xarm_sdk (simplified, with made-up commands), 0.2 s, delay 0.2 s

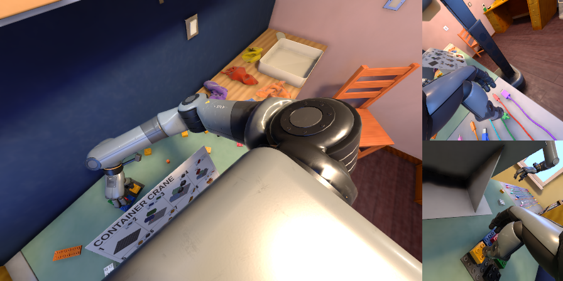R 429 128 70, -1 2 -100, -72 70 2, 44, tips 17 17 124, 26 77 125, 6 77 125, -13 40 66. L 17 580 106, -1 0 -100, 12 99 0, 50, tips 17 -13 124, 27 -80 125, 6 -80 124, -13 -40 67. Base. Camera 101 -44 737, 38 -34 -86, -66 -75 0
right.set_servo_cartesian([429.4, 127.6, 70.4, 179.0, 0.5, -134.3])
right.set_gripper_position(388)
right.move_thumb(17.0, 16.6, 123.6)
right.move_index(26.3, 77.0, 125.0)
right.move_middle(5.6, 76.9, 124.8)
right.move_ring(-13.1, 40.0, 66.3)
left.set_servo_cartesian([17.0, 580.5, 105.7, 179.9, -0.4, 173.2])
left.set_gripper_position(444)
left.move_thumb(17.1, -13.2, 123.7)
left.move_index(26.5, -79.6, 124.7)
left.move_middle(5.6, -80.2, 124.4)
left.move_ring(-13.1, -40.1, 66.5)
base.move(0.0, 0.0, 0.0)

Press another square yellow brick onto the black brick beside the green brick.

right.set_servo_cartesian([429.6, 127.6, 72.5, 179.1, 0.4, -134.4])
right.set_gripper_position(401)
right.move_thumb(17.1, 15.2, 123.6)
right.move_index(26.1, 78.5, 125.0)
right.move_middle(5.6, 78.5, 124.8)
right.move_ring(-13.1, 39.9, 66.4)
left.set_servo_cartesian([17.0, 580.1, 105.9, 179.9, -0.3, 173.2])
left.move_thumb(17.2, -13.3, 123.7)
left.move_index(26.7, -80.3, 124.7)
left.move_middle(5.6, -80.3, 124.3)
left.move_ring(-13.1, -40.1, 66.6)
